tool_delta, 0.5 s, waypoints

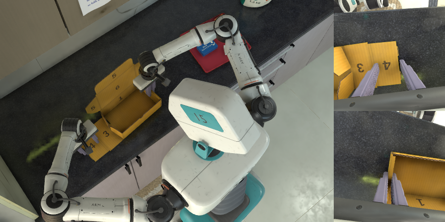R -76 1568 749, -1 100 1, -72 0 -69, 9. L -319 1603 523, 6 100 6, -72 8 -69, 56. Base. Camera 1619, 0 92 39, 100 0 0

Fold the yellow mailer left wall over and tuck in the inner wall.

R501498508500501500491 L499490492501500500499 B500500500
